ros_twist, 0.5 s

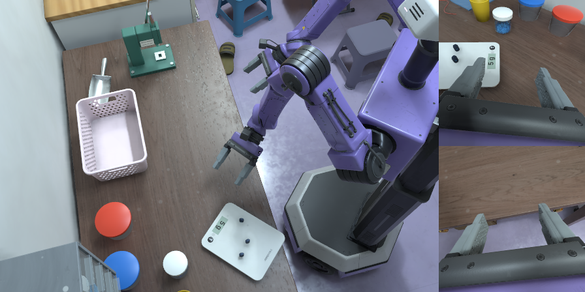R 504 11 140, 52 51 -68, 69 -72 -1, 80. L 399 355 138, 13 89 -44, 97 -20 -11, 80. Camera 111 803 1322, 27 -38 -88, -86 -51 -4

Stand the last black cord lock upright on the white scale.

finished: true
